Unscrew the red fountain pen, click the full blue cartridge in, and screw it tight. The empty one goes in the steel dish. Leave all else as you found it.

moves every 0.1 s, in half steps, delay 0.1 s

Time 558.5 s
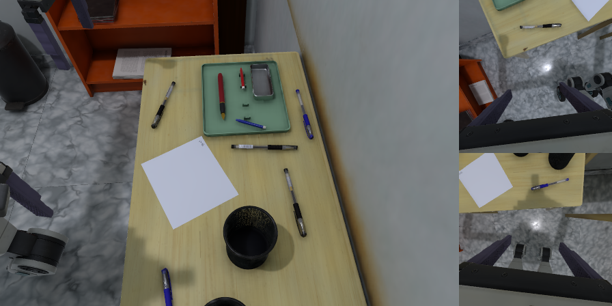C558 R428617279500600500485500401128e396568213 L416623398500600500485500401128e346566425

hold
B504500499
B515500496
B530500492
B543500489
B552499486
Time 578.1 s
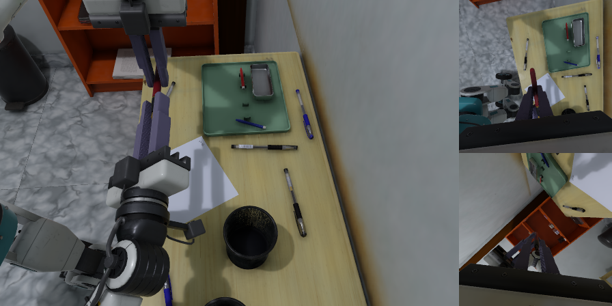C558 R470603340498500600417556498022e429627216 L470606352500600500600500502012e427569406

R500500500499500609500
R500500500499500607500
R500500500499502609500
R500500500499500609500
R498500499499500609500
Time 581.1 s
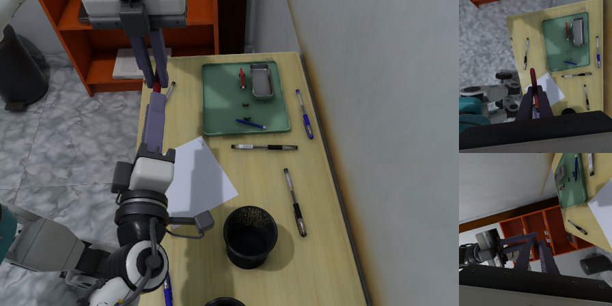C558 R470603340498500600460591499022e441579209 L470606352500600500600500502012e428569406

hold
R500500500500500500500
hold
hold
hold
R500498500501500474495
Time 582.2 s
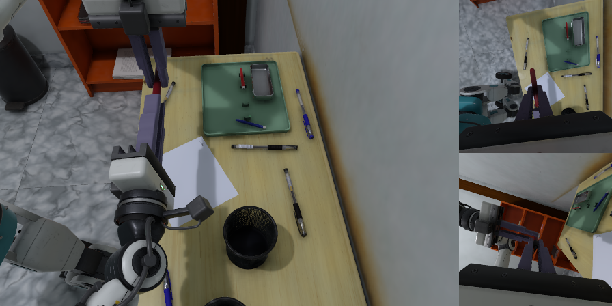C558 R470604340498500600525597500012e441585207 L470605352500600500600500502012e427569406

R500498500501500391500 L500500504
R501500498501500391500 L499502506
R501500498501500393500 L499502506
R502500496502500393500 L500502509
R502500496503500392500
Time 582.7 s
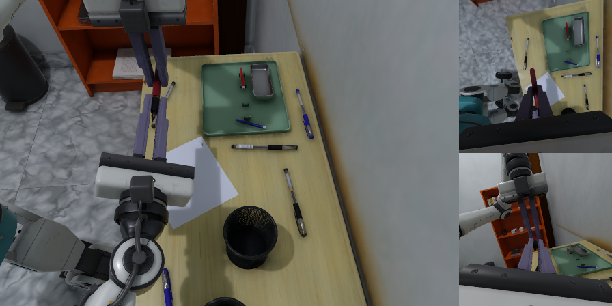C558 R470603341498500600593537502013e440594206 L470605352500600499600500502012e427570406

R502500495501500391500
R502500495501500391500
R502500495503500392500
R502500495503500392500
R502500495503500392500
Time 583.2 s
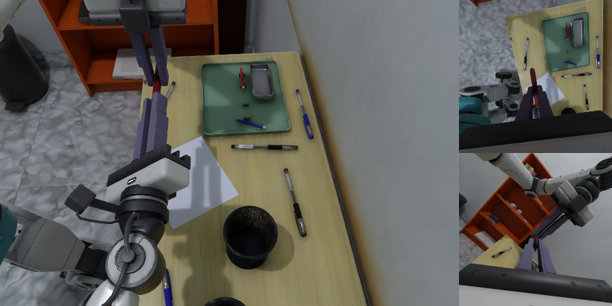C558 R470603341497500600571430502013e438603206 L470605353500600499600500502012e427570406

R501498494503502392500
R502498495503502392500
R502498495503500392500
R502500495503500392500
R502500495503502392500
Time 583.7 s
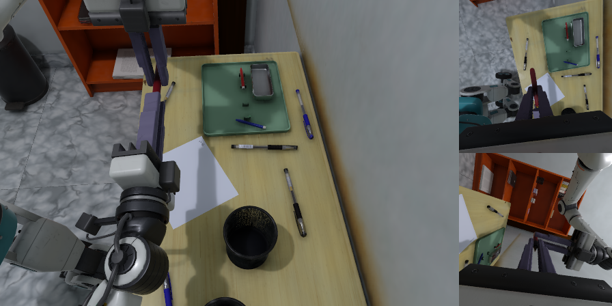C558 R470603341497500600475403500013e435612208 L470605353500600499600500502012e427570406

R501498494503502392500
R501498494503500392500
R502498495503500392500
R502498495503500392500
R502498495503500392500
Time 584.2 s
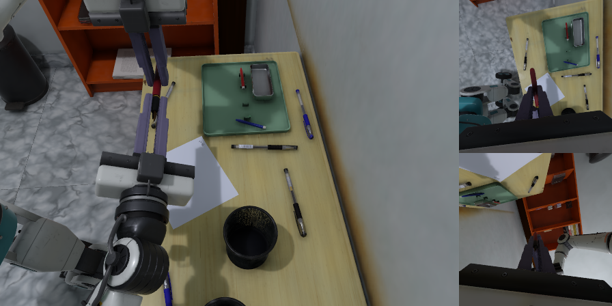C558 R470604341498501600404473498013e432621212 L470605353500600499600500502012e427570406

R502498495503500392500
R501498494503500392500
R501498494503500392500
R500498496503500392500
R502498496503500392500
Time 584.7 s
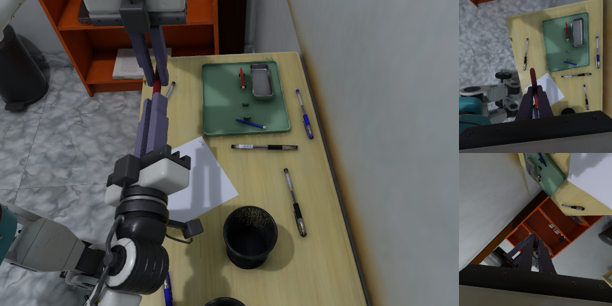C558 R470604341498501600428570498013e428627217 L470605353500600499600500502012e427570406

R500498496503500392500
R501498494503500416500
R501498494502500461500
R502498496501500492500
hold
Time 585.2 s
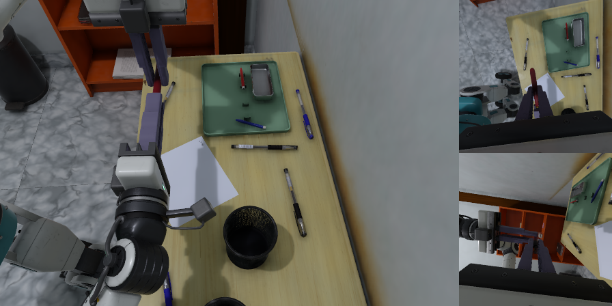C558 R470604341498500600500600500013e426630220 L470605353500600499600500502012e427570406

hold
R501498494502500501510
R501498494502500501509
hold
hold
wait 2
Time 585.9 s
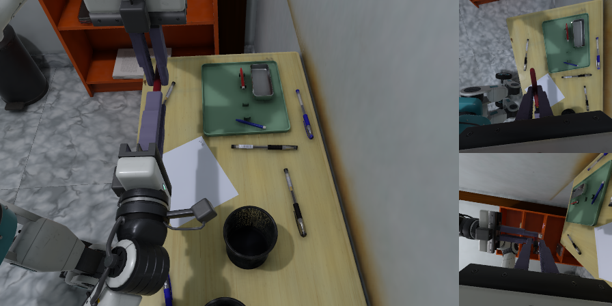C558 R471604340498500600501600500022e426631220 L470605353500600500600500502012e427570406

R497500503499500526500
R497500503499500570500
R500498500498500600500
R500500500499500609500 L500500496
R500500500500500610500 L501500494
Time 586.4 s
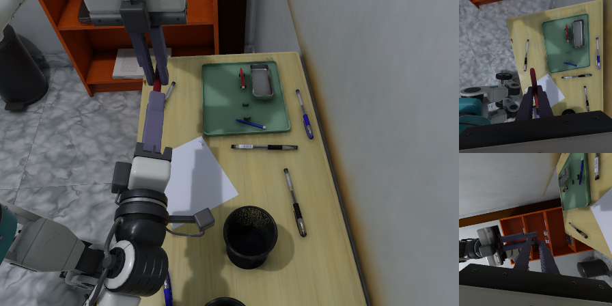C558 R470603340498500600456590499022e427629218 L470605353500600500600500502012e427570406

R498500499500500610500 L501500494
R500500500499500609500 L500500496
R500500500499500607500
R500500500499500607500e515474482
R500500500499500609500
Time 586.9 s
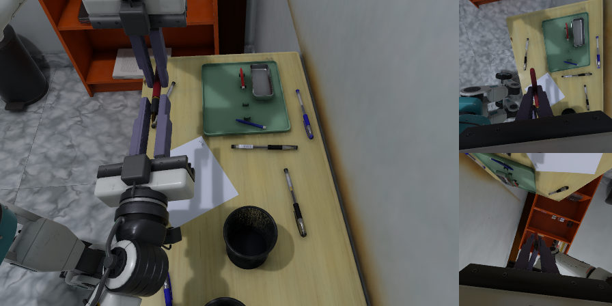C558 R470603340498500600400507498022e430624214 L470606352500600500600500502012e428569406

R501500498499500609500
R500500500500500610500
R500500500499500609500
R500500500499500609500
R500500500499500607500
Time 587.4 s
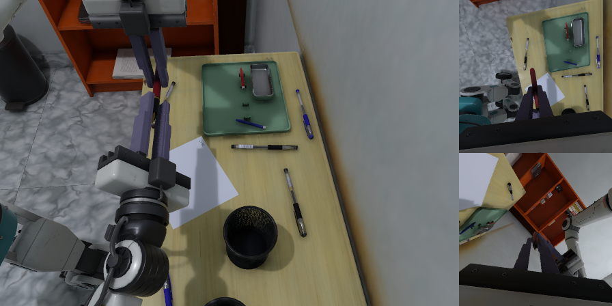C558 R470603340498500600444417499022e434616209 L470606352500600500600500502012e428569406

R500500500499500607500
R500500500499500609500
R500500500499500609500
R500500500499500609500
R500500500499500609500
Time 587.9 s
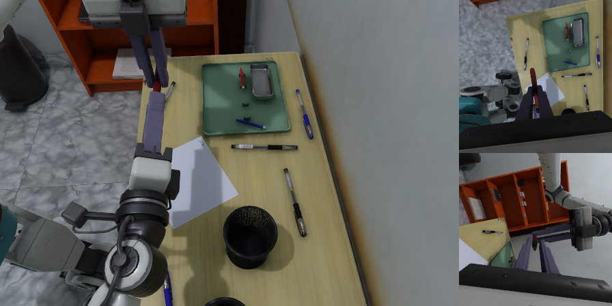C558 R470603340498500600544410501022e437608206 L470606352500600500600500502012e428569406

R500500500498500607500
R500500500498500607500
R498500499499500607500
R498500499499500609500
R500500500499498609500
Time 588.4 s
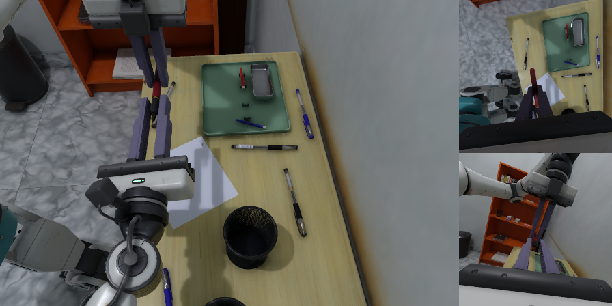C558 R470604340498500600600493502022e439599205 L470606352500600500600500502012e428569406

R499500502499498607500
R500500500499500607500
R500500500499502609500
R500498500499500609500
R500500500499500607500
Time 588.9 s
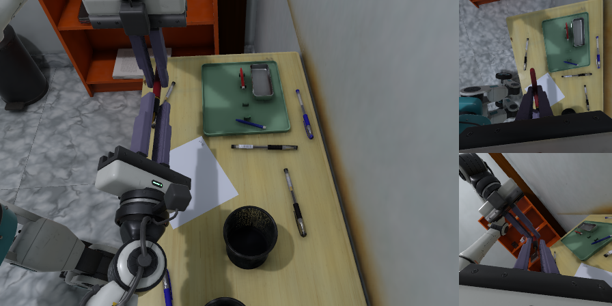C558 R470604340498500600556583501022e440589206 L470606352500600500600500502012e428569406

R500500500499500607500
R499500502499500607500
R500500500499500583500
R500500500500500539500
hold
